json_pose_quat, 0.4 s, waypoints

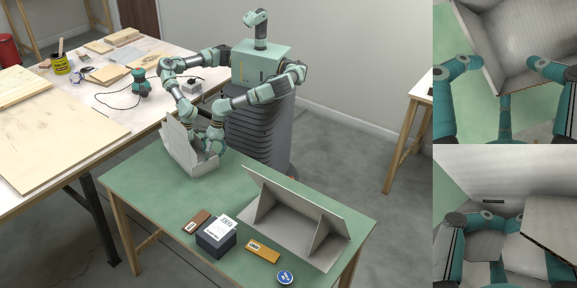R 583 -150 4, 30 -6 -95, -47 86 -20, 4, tips 0 -6 128, 2 4 127, -13 -13 132. L 582 26 79, 31 -9 -95, -30 -95 0, 68, tips 0 42 144, 36 -20 144, -37 -21 144. Base. Camera 1721 837 1236, -65 -44 -62, -53 85 -4
{"right": {"position": [0.583, -0.150, 0.004], "rotation": [0.137, -0.254, 0.955, -0.069], "gripper": 0.004, "thumb": [0.000, -0.006, 0.128], "index": [0.002, 0.004, 0.127], "middle": [-0.013, -0.013, 0.132]}, "left": {"position": [0.582, 0.026, 0.079], "rotation": [0.023, 0.975, -0.152, 0.161], "gripper": 0.068, "thumb": [0.000, 0.042, 0.144], "index": [0.036, -0.020, 0.144], "middle": [-0.037, -0.021, 0.144]}, "base": [0.000, 0.000, 0.000]}

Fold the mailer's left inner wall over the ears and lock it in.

{"right": {"position": [0.580, -0.151, -0.006], "rotation": [0.134, -0.254, 0.955, -0.070], "gripper": 0.012, "thumb": [0.000, 0.004, 0.120], "index": [-0.011, -0.006, 0.113], "middle": [0.022, -0.013, 0.104]}, "left": {"position": [0.584, 0.026, 0.065], "rotation": [0.024, 0.976, -0.151, 0.158], "gripper": 0.066, "index": [0.037, -0.020, 0.143], "middle": [-0.034, -0.021, 0.144]}}
